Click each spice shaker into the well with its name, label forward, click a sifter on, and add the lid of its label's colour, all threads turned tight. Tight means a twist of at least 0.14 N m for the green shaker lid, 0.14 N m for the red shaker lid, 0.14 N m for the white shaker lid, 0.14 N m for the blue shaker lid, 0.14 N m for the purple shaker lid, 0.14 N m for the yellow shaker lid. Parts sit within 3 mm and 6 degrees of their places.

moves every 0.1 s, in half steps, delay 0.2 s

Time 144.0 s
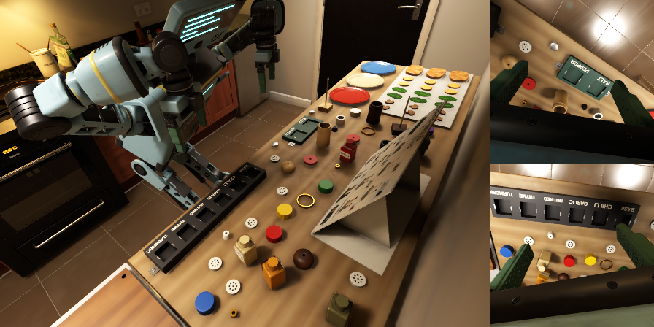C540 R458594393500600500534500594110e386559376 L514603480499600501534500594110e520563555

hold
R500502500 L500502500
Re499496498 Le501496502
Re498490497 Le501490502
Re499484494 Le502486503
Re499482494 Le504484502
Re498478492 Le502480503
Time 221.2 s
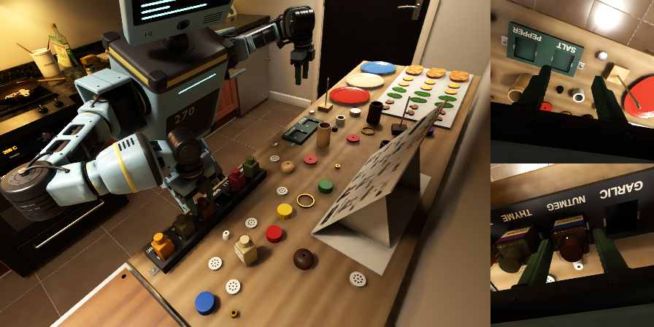C540 R457642375499600500565501576055e386588345 L549614507500600501556499583054e538580580

R545440454500570500503e529472498
R556466442500588500500e537478499
R557486439500594500500
R556500438500594500500
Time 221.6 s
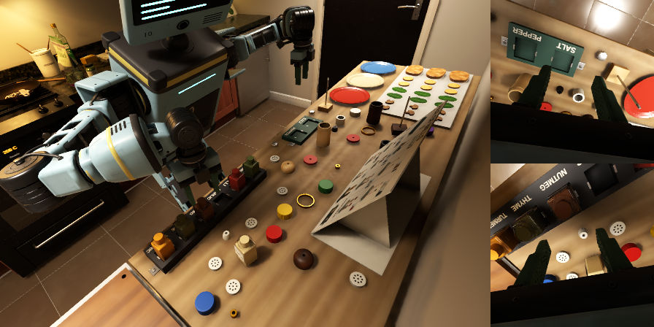C540 R464627367500600500589500545061e389582345 L549614507500600501556499583054e538580580

R556506438498596501505
R557510439498594501500
R558514441499594498500e547498504
R551522445499584498500
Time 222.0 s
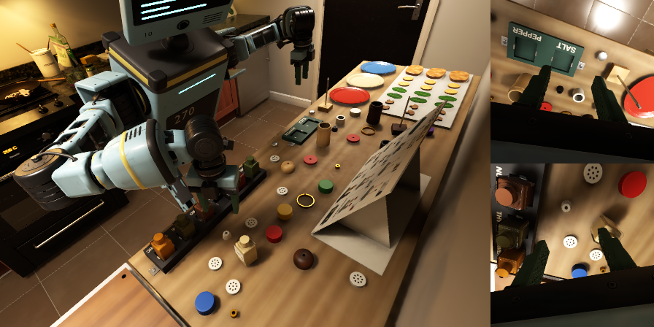C540 R476627354499600501597501474066e399581345 L549614507500600501556499583054e539580580

R542528453499570498500
R530534468500548500500
R517534482500528500503
R507522493499512498500
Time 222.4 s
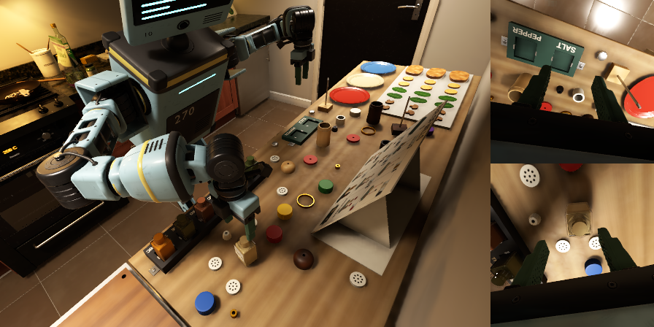C540 R486632343499600501566501425066e408582346 L549614507500600501556499583054e539580580

hold
hold
hold
R500502500
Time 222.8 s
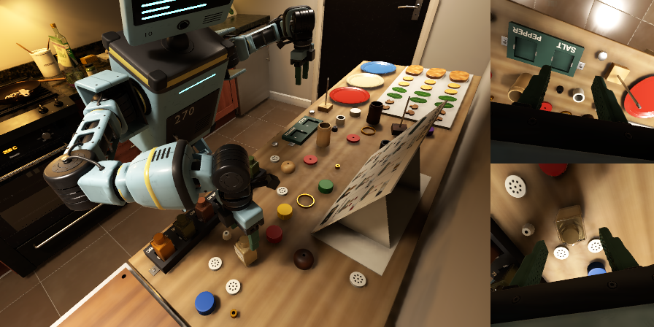C540 R487636341500600501560501420069e410584346 L549614507500600501556499583054e539580580

hold
hold
hold
R498516501498502501500
R497534502
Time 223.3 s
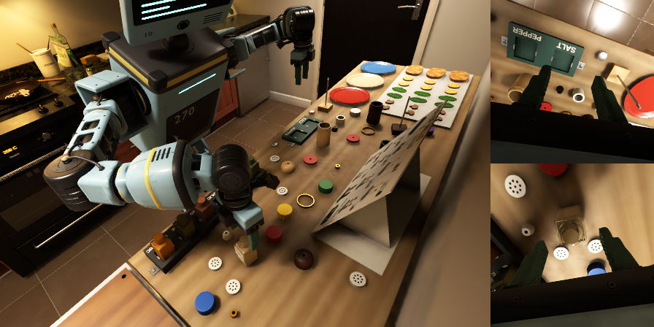C540 R487636341500600501560501420069e410584346 L549614507500600501556499583054e538580580

R497550502500502500500
R498552501
R498548501
R500536500
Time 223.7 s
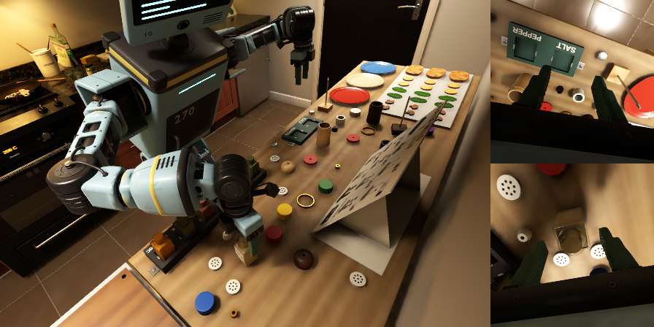C540 R487644342499600500559501419069e410586346 L549614507500600501556499583054e538580580

R500520500
hold
hold
R500500500500500500466
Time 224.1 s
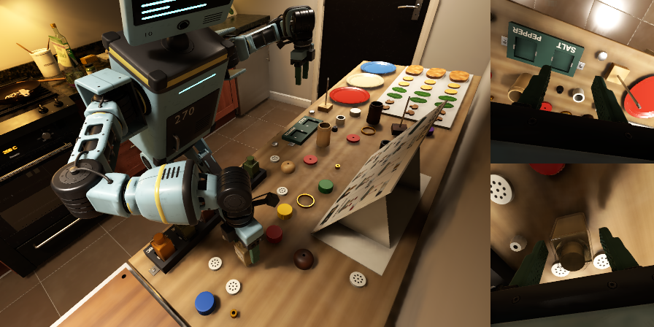C540 R486650342500600500559500419069e410590346 L549614507500600501556499583054e538580580

hold
hold
hold
hold
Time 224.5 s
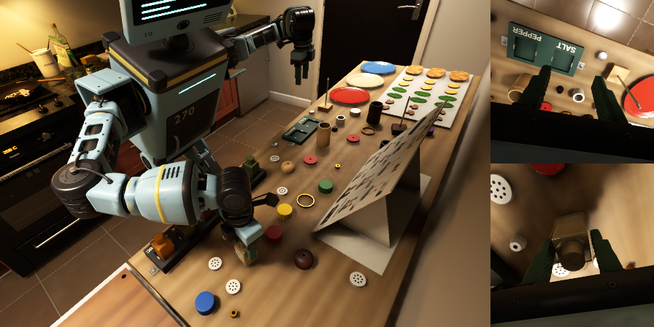C540 R486650342500600500559500419044e410590346 L549614507500600501556499583054e538580580

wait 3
R500482504500502500500
R503462512500508500500
R512450535500522500500e510474501
R518452564503540501500e521474504
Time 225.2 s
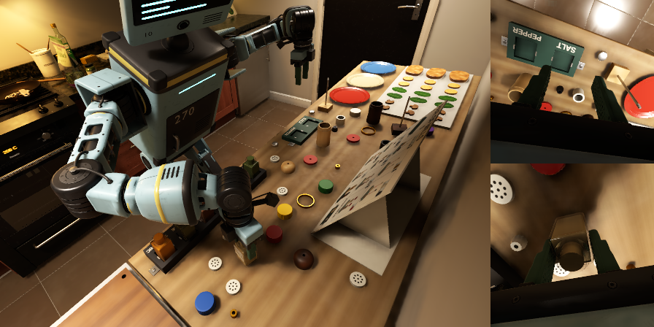C540 R486649342499600500558501419044e410589346 L549614507500600501556499583054e538580580

R523460591505558501500e527482507
R523472606507568503500e533490508
R499480606508574505500e519492505
R474482600508578505500
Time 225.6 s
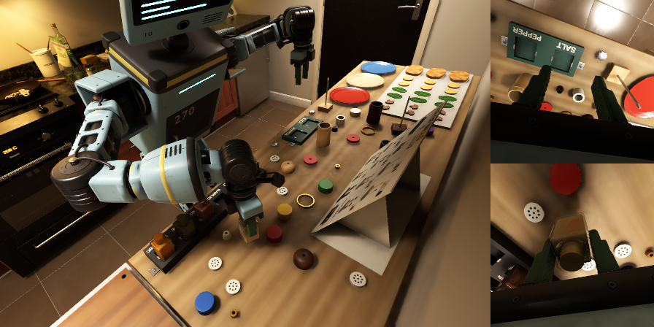C540 R490639355500600502533502406044e414585347 L549614507500600501556499583054e538580580

R447480586508578505500
R419484575509578506500
R413494560506570506500
R422508548504556507500
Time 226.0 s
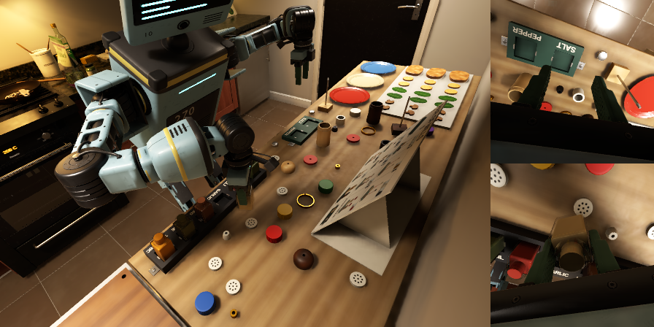C540 R486635376499600507477506403044e414583347 L549614507500600501556499583054e538580580

R444520532504538507500e461504493
R470528516504522502500e478506499
R488522507
R497510502500502500500
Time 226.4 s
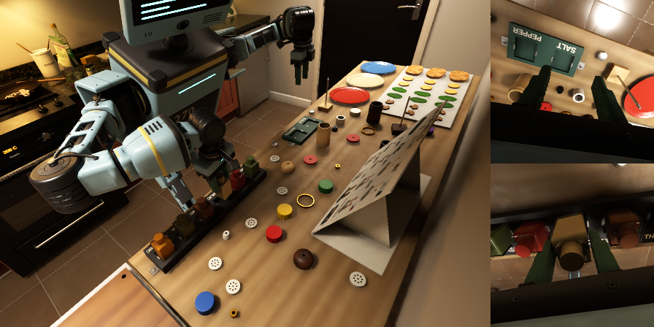C540 R470636387499599510439507421044e403584345 L549614507500600501556499583054e538581580

hold
hold
hold
R500502500
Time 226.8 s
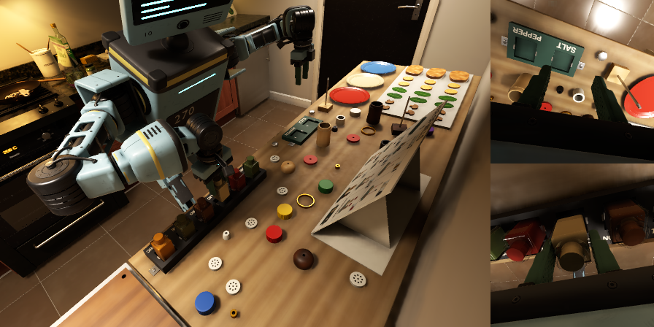C540 R469640388499599511436507424044e402585345 L549614507500600501556499583054e538580580

R501506502
R501510502
R501510502
R500510500
R501508495
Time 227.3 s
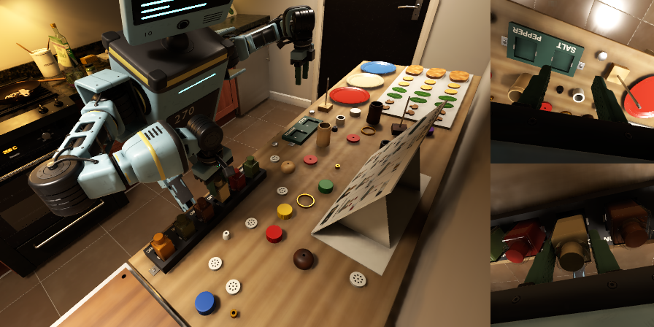C540 R469641389499599511436507424044e402586345 L549614507500600501556499583054e538580580

R502504492
R501506497496500500500
R502508499492500498500
R500508500490500499500
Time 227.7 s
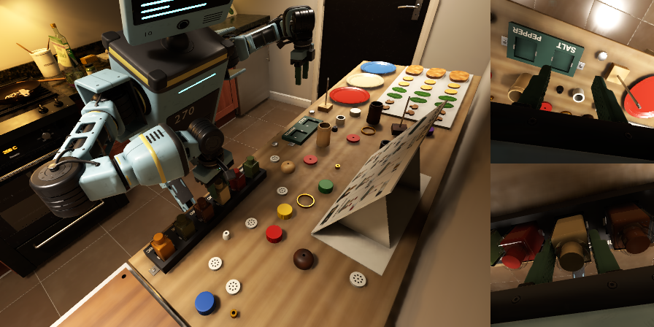C540 R469643388499599511436508424044e402587345 L549614507500600501556499583054e538580580

R501506502490500499500
R499508503489500497500
R499508503492500498500
R499508503493500500500
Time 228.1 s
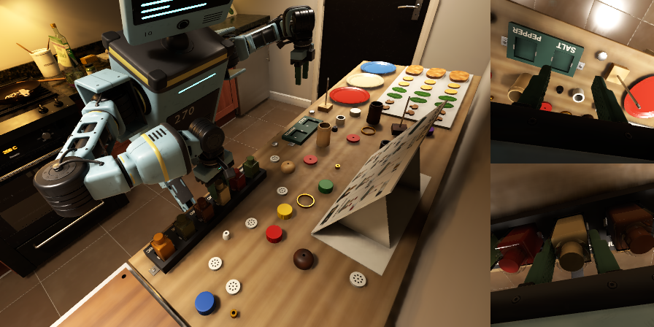C540 R469645389499600505435503424044e404587345 L549614507500600501556499583054e538580580

R499508503
R501510502497500499500
R501510502
R500508500
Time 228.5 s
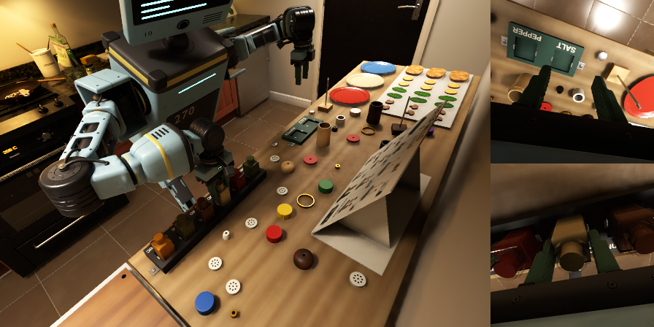C540 R469646389500600500435499424044e406587346 L549614507500600501556499583054e538580580

R499508498
R500510500
R500514500
R500518500
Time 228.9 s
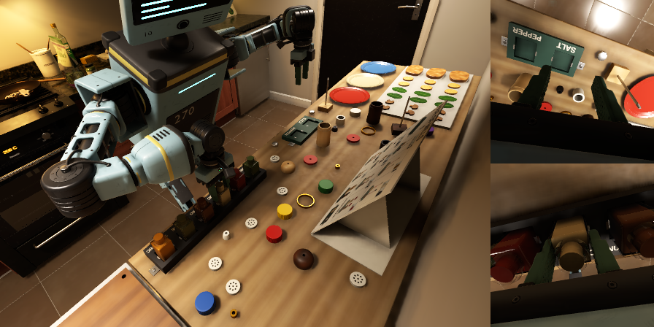C540 R469648389500600499435499424044e406588346 L549614507500600501556499583054e538580580

R499522498
R499524498
R499528498
R499532498
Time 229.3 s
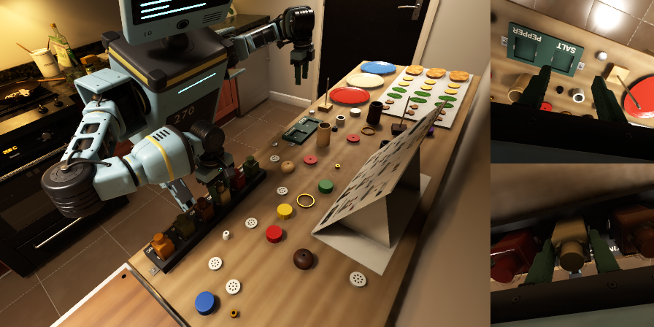C540 R469648390500600499435499424044e406588346 L549614507500600501556499583054e538580580

R502500499
hold
hold
hold
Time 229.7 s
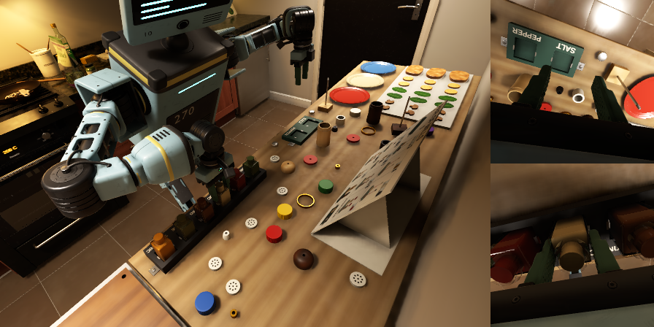C540 R469648390500600499435499424044e406589346 L549614507500600501556499583054e538580580

hold
hold
R500502500500500500511
hold
hold
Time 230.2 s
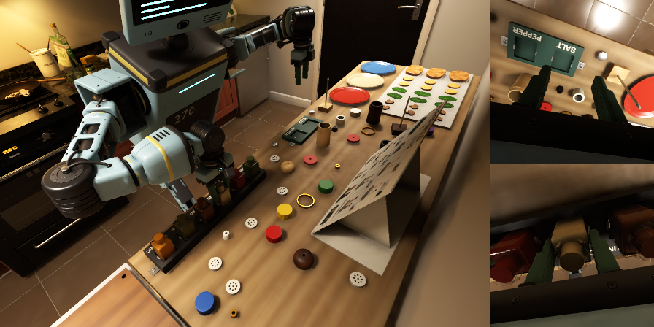C540 R469648390500600499435499424044e406589346 L549614507500600501556499583054e538580580

hold
R500488500
R500470500
R503446498500496500500
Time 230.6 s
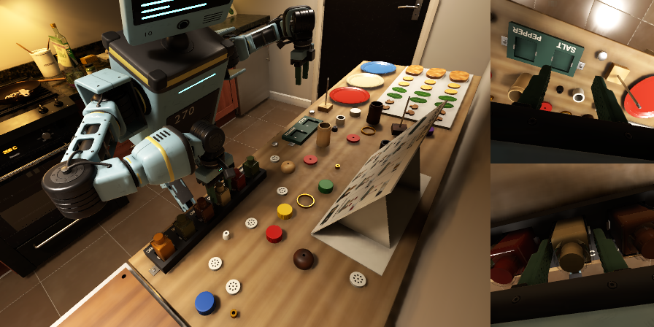C540 R469648389500600499435499424055e406589346 L549614507500600501556499583054e538580580

R510422494501488502500
R527426486500466500500
R550454474498436501500e532476506
R566486467498416501500e543490509
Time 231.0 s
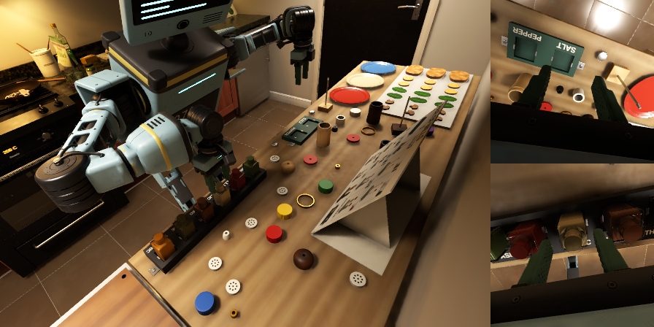C540 R471635388500600499441500419055e406584346 L549614507500600501556499583054e538580580

R572510465500410500500e543506509
R572526468500406500500e547514511
R570536476500404500500e548518513
R566538490499406498500e553518517
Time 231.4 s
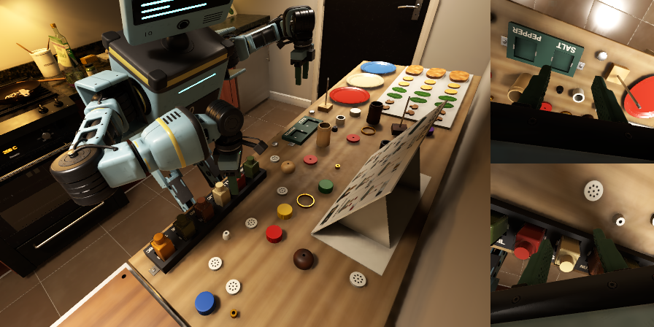C540 R485633381500600500499500400055e414581347 L549614507500600501556499583054e538580580

R562540506499406498500e555518520
R560540522499406498500
R556538538500404500500
R554538549500406500500
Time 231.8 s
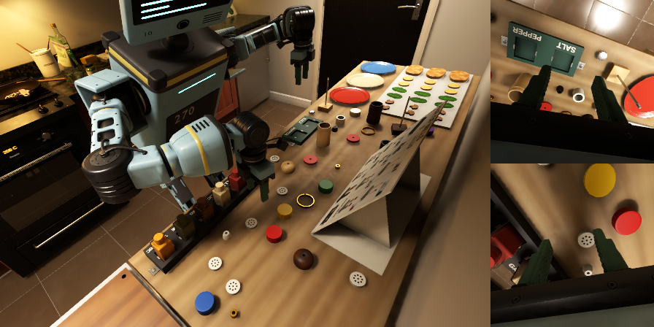C540 R499641380500600500565500424055e426585351 L549614507500600501556499583054e538580580

R551536556499408498500
R545534555499414498500
R539530549500426500500
R530524538500444500500
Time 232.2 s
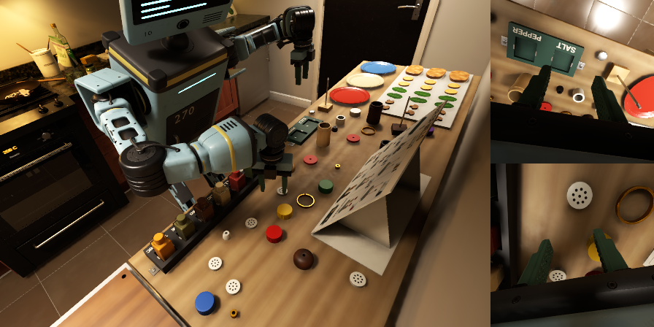C540 R511649391499600500599501484055e439590358 L549614507500600501556499583054e538580580

R520516525502460499500
R513508513501476497500
hold
R501500502
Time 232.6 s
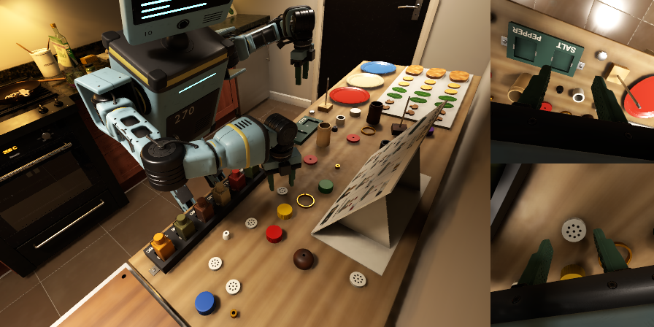C540 R517654399499600501597500523055e448592364 L549614507500600501556499583054e538580580

hold
hold
R498514501
R499528503
R499534503
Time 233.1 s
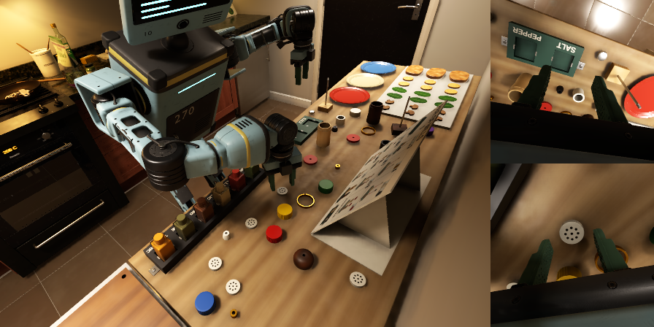C540 R517654399500600500597500524055e448593364 L549614507500600501556499583054e538580580

R500528500
R500516500
R500506500
hold
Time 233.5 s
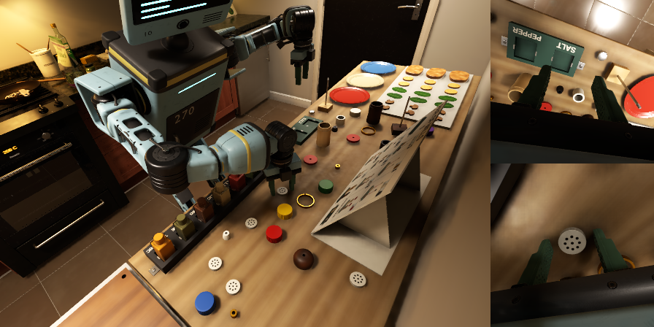C540 R517661399500600500597500524055e448596365 L549614507500600501556499583054e538580580

R500500500501500502471
hold
hold
hold
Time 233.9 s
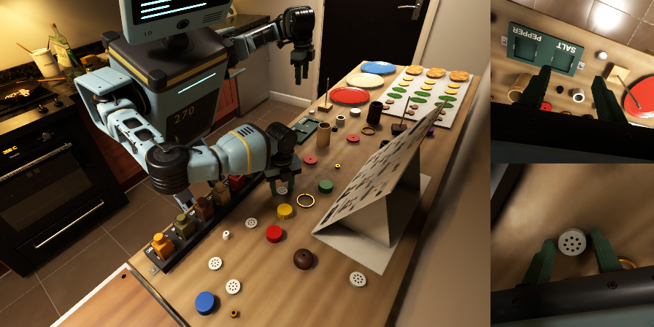C540 R517661399500600501597500524041e448596365 L549614507500600501556499583054e538580580

hold
hold
R500482500
R498462501498498501500
R491438505497494499500
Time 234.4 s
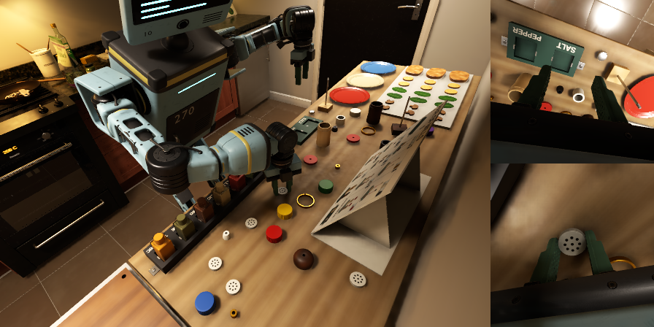C540 R517661399499600501597500524034e448596365 L549614507500600501556499583054e538580580

R481422514500490500500e493452488
R465414526500480500500
R447422537500470500500
R434430550500462500500
